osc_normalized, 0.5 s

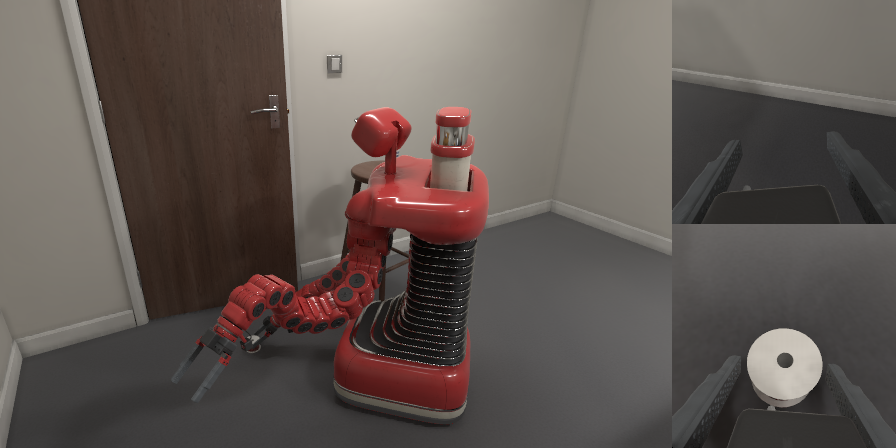R 680 -3 49, 69 21 -70, 30 -95 0, 80. L 402 801 587, 35 74 -58, 91 -42 0, 80. Camera -166 1440 1332, 27 -88 -40, -96 -29 -2

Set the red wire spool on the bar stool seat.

[0.077, 0.013, -0.046, -0.005, 0.002, -0.011, -1.00, 0.002, -0.003, 0.002, 0.000, 0.000, 0.000, -1.00]
